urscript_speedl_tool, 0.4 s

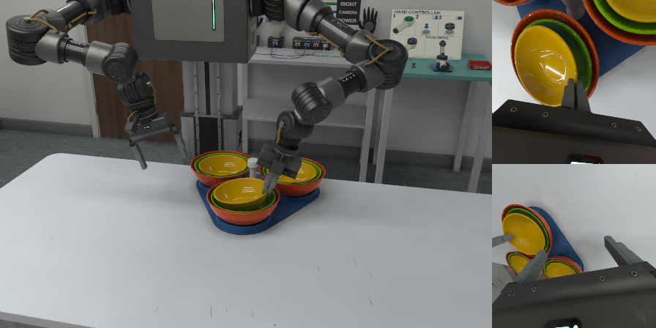R -227 561 1244, 30 96 -2, -95 30 5, 110. L 58 642 1213, -33 94 6, 93 33 -16, 3. Base. Camera 739, 0 42 91, 100 0 0

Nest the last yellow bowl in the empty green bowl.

speedl(in_tool([0.000, 0.000, 0.000, 0.00, 0.00, 0.00]), a=5) # right
rq_move(0) # right
speedl(in_tool([-0.001, 0.013, 0.035, 0.00, 0.00, 0.00]), a=5) # left
rq_move(214) # left
set_base([0.000, 0.000, 0.000])
